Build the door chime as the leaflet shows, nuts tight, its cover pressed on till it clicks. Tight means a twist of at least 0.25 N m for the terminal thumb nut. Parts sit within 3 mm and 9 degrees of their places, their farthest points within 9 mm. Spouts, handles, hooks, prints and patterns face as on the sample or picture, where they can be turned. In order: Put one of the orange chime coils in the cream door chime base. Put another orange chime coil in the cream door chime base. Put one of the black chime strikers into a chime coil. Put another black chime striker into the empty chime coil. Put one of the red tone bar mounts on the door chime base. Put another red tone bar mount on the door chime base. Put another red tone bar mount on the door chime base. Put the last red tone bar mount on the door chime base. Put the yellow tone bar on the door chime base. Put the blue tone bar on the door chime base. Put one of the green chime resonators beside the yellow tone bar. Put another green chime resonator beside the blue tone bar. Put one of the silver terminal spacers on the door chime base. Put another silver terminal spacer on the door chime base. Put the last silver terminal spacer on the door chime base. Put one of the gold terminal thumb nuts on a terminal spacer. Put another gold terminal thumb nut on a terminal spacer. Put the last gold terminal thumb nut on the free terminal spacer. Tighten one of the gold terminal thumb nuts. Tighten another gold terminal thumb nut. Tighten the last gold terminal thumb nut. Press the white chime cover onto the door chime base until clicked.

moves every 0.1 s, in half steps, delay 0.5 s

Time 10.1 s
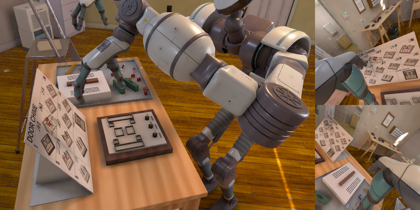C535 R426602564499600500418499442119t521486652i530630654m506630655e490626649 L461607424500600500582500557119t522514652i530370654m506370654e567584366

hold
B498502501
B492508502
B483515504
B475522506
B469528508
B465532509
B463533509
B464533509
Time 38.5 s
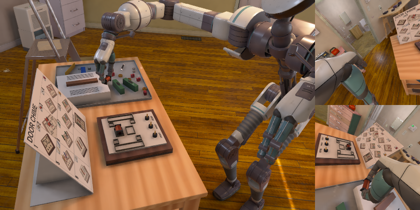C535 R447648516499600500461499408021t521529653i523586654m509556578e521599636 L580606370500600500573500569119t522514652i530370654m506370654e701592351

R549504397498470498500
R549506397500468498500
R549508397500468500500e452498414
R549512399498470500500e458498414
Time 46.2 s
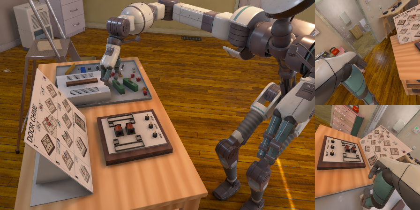C535 R453651515499600499459499409020t524529633i525584635m509555593e520599635 L580607370500600500573500569119t522514652i530370654m506370654e701592351

R459508600500534502500t500502501e543502529
R458508600502532502500t500502501m500500501e535500524
R459514602502532500500t501505498i501495498m500500499e532502520
R459514602502532500500t500501500i500501500m500500501e532502520
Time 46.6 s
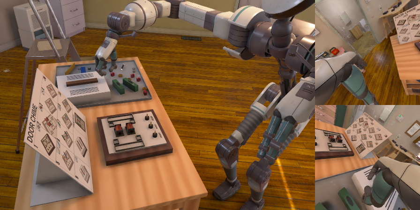C535 R444652537499600500438499421013t524534633i526580635m509555593e531598645 L580607370500600500573500569119t522514652i530370654m506370654e701592351

R459516600502532502500t500500501i500501501e526498515
R460518600502532502500m500500501e523496513
R462524594500532502500e517502510
R465532586500528500500
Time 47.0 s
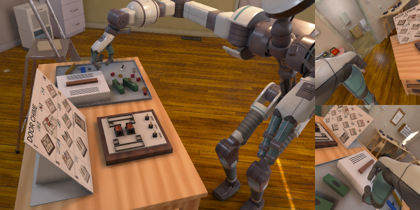C535 R435654558499600500421499439010t524536633i526578635m508555592e540599651 L580606370500600500573500569119t522514652i530370654m506370654e701592351

R471538569502522500500
R483544542502514502500
R492536519502508502500
R497518506
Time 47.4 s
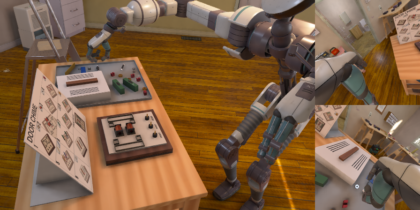C535 R427657579499600500409499459009t524537634i526578635m508555593e545599654 L580607370500600500573500569119t522514652i530370654m506370654e701592351

hold
hold
R503510490
R504520482
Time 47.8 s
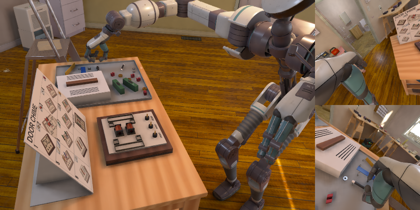C535 R422666592499600500404499472009t524537634i526578635m508555593e547599655 L580607370500600500573500569119t522514652i530370654m506370654e701592351

R505524478
R504524482
R503522490
R502520498
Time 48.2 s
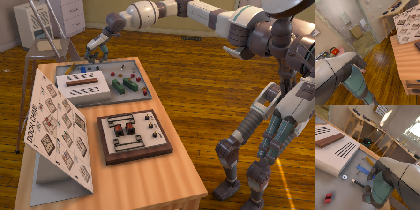C535 R421667592499600501404499473009t524537634i526578635m508555593e547599655 L580607370500600500573500569119t522514652i530370654m506370654e701592351

R502516500
R500512500
R500506500
hold
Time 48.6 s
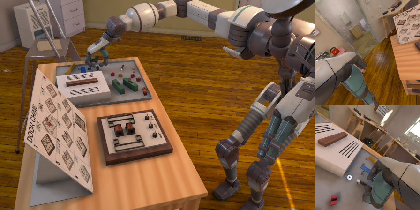C535 R422671589499600501404499473009t524537634i526578635m508555593e545599654 L580607370500600500573500569119t522514652i530370654m506370654e701592351

hold
Rt500503500i500498500
R500498500t500506500i501495500
hold
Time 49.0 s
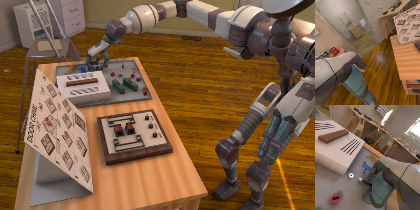C535 R422675588499600501404499473009t524537634i526578635m508555593e545598654 L580607370500600500573500569119t522514652i530370654m506370654e701592351

Ri501495500
Rt500503500i500495500
Ri500495500
Rt500503499i500495500
Rt500504500i501495500
Rt500504500i500500499
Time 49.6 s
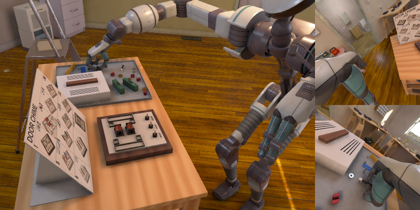C535 R422675588499600501404499473002t524542634i527575636m508555593e545598654 L580607370500600500573500569119t522514652i530370654m506370654e701592351

Rt500503498i501497498m500500499
R500500500t500505496i501493496m500499496
R500488500t501508495i502490495
R500476500m500500496e504506502
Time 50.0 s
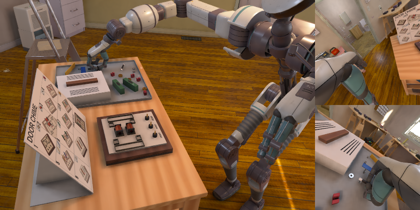C535 R422675588499600501404499473000t524544634i527570636m508555593e545598654 L580607370500600500573500569119t522514652i530370654m506370654e701592351

R502462496i502490495m500500496e506504503
R504452486t501509496m500500496e500504500
R513446463m500500496
R520444436m500500496
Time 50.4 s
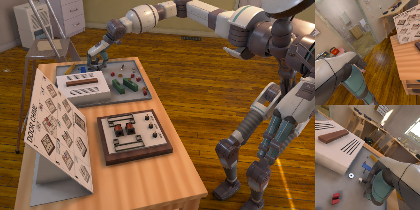C535 R423675588499600501404499473000t524546634i528570636m508555592e545598654 L580607370500600500573500569119t522514652i530370654m506370654e701592351

R527450415500500498500
R530458403498500498500m500500496
R533470395
R535476394
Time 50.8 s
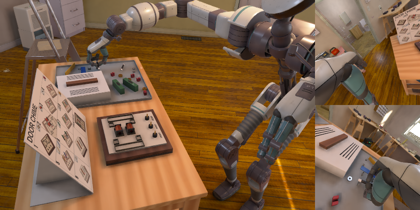C535 R423668587499600501404499473000t524546633i528568636m508554586e546599655 L580607370500600500573500569119t522514652i530370654m506370654e701592351

R536480392m500501498
R536484392
R536488392498500498500
R534490391
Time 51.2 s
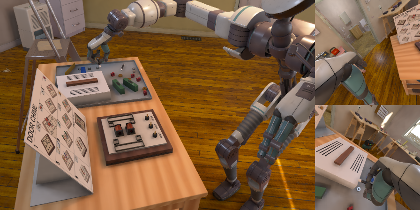C535 R428657571499600500404499473000t524546633i529568636m508554582e542598653 L580607370500600500573500569119t522514652i530370654m506370654e701592351

R534492391
R536494390498500500500
R536496392
R536500392
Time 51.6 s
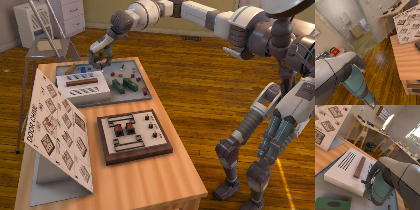C535 R436652548499600499404499473000t524546633i529568636m508555579e534598647 L580607370500600500573500569119t522514652i530370654m506370654e701592351

R536502392e436494430
R536504390e439490426
R534504389498500500500e440492418
R536512392e442500412
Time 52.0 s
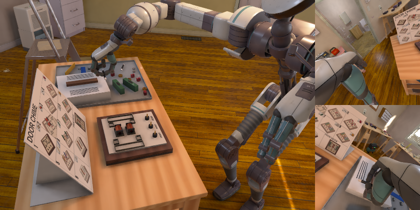C535 R443651525500600498404499474000t524546633i529568636m508555579e522599637 L580607370500600500573500569119t522514652i530370654m506370654e701592351

R535514394e446502413
R535518394498500500500e449504405
R532524401e456508412
R527526413e464510417
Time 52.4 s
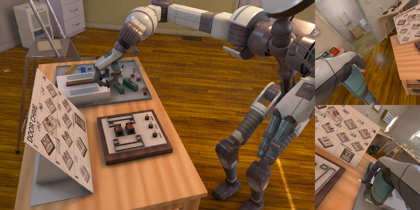C535 R451651502500600498404499473000t524546633i529568636m508555579e509598622 L580606370500600500573500569119t522514652i530370654m506370654e701592351

R522534436e475512441
R513534459
R506532481
R503528494
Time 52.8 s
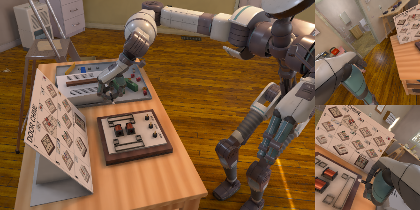C535 R458654479500600497404500474000t524546633i529568636m508555579e497599604 L580607370500600500573500569119t522514652i530370654m506370654e701592351

R502516500t502509496i501490494m500501500
hold
R500500500
hold
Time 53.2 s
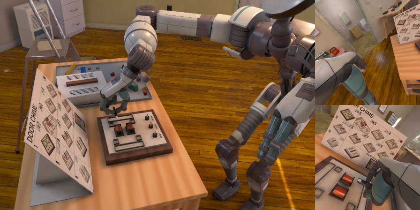C535 R463660464500600497404500474000t524546633i529568636m508555579e491601590 L580607370500600500573500569119t522514652i530370654m506370654e701592351

hold
hold
R500510502492504497500
R500518504485506494500
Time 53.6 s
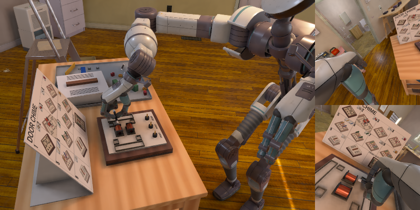C535 R463664463500600496404499474000t524546634i528568636m508556579e491603589 L580606370500600500573500569119t522514652i530370654m506370654e701592351

R500520504
R500514500
R503510494
R503504492
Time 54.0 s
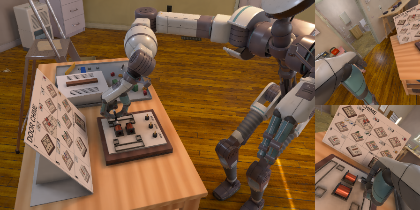C535 R463664463500600496404499474000t525546634i528568636m508556579e491603589 L580607370500600500573500569119t522514652i530370654m506370654e701592351

R503500490
R503500490
R503502490
R503502492
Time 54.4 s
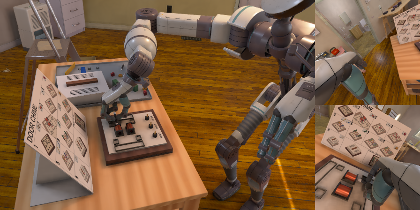C535 R463668464503599490403500476000t525546634i528568636m508556579e492605592 L580606371500600500573500569119t522514652i530370654m506370654e701592351

R501500494
R500500498
hold
hold
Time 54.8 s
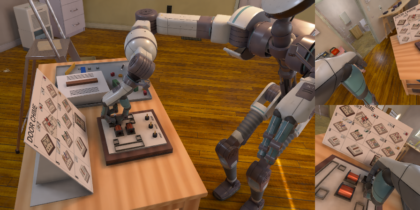C535 R464668462503599490403500476000t525546634i528568636m508556579e491606590 L580607370500600500573500569119t522514652i530370654m506370654e701592351

R503500494
R504500486
R504502484502498500500e494494483
R504502484
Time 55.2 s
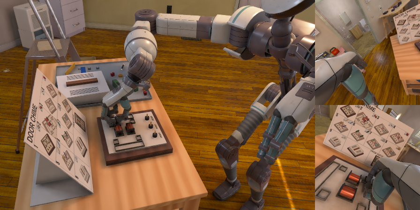C535 R464668461503599490403500476000t525546633i528568636m508556579e491606589 L580607370500600500573500569119t522514652i530370654m506370654e701592351

R504500484
R504502486
R503502492502498502500
hold
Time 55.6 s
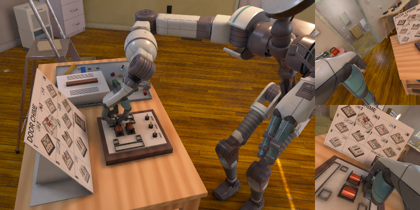C535 R465668459503599489403500476000t525546633i528568636m508556579e491606588 L580606370500600500573500569119t522514652i530370654m506370654e701592351

R500500500500500500500
hold
Rt502506497i501493495
Rt501502499i500497498
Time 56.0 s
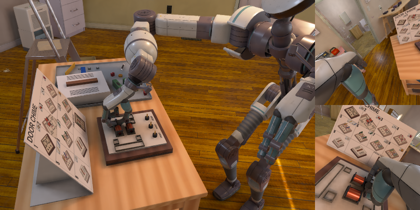C535 R466669456503599490403500475000t525546633i528568636m508556579e490605585 L580607370500600500573500569119t522514652i530370654m506370654e701592351

Rt500499500i500501500
hold
Rt500499500i500501500
Rt500499500i500502500
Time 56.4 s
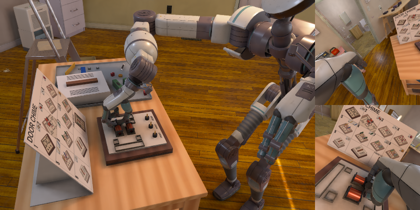C535 R466669456502600491403500475000t525546633i528568636m508556579e489605584 L580607370500600500573500569119t522514652i530370654m506370654e701592351

Rt500497500i500503500
Rt500494500i499508500m500499504
Rt500496500i499506500m500498508
Ri499504499m500498509
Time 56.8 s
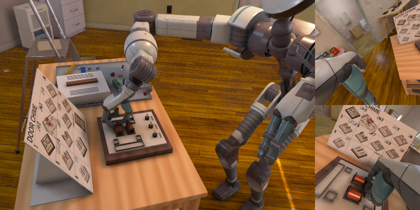C535 R466669456502600491403500475000t525545633i528569636m508556579e489605584 L580607370500600500573500569119t522514652i530370654m506370654e701592351

Rm500499509
Rm500500506
Rm500501504
hold
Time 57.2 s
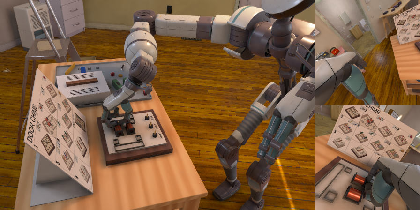C535 R466669456502600491403500475002t525542634i528573636m508556579e489605584 L580607370500600500573500569119t522514652i530370654m506370654e701592351

hold
R497502512504498500500m500500501
R493502523508496503500
R492502529508494503500
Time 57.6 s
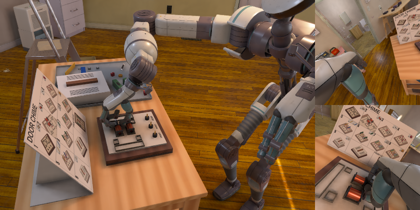C535 R466669456502600491403500475005t525540633i527577635m508554591e489605584 L580607370500600500573500569119t522514652i530370654m506370654e701592351

R492502529508494503500
R493502525508496503500
R496502518508496503500
R497500510
hold
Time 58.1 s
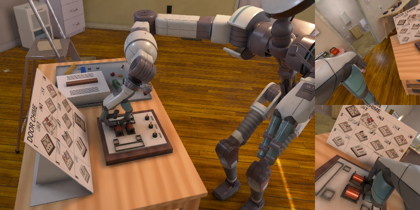C535 R465669458502600493404500473005t525540633i527577635m508554593e490605586 L580607370500600500573500569119t522514652i530370654m506370654e701592351

hold
hold
Rt500504500i500497500
Rt499505500i500495500
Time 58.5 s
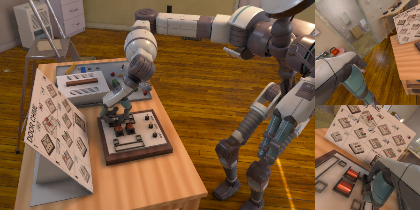C535 R463669464500600499405499470005t525540633i527577635m508554593e491605589 L580606370500600500573500569119t522514652i530370654m506370654e701592351

Ri500495500
Rt500504500i501495500
Rt500503500i500495500
Rt500503500i500495500
Rt500499500i500499500
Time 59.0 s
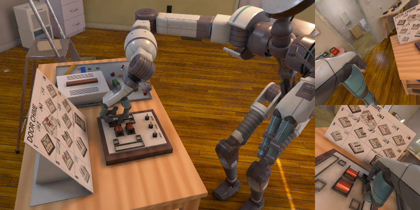C535 R463669464499600499405499470004t525540633i527576635m508554593e491605589 L580607370500600500573500569119t522514652i530370654m506370654e701592351

Rt501501498i501498498m500500499
Rt501503497i501497497m500499496
hold
Rt500504499i500497499m500500496
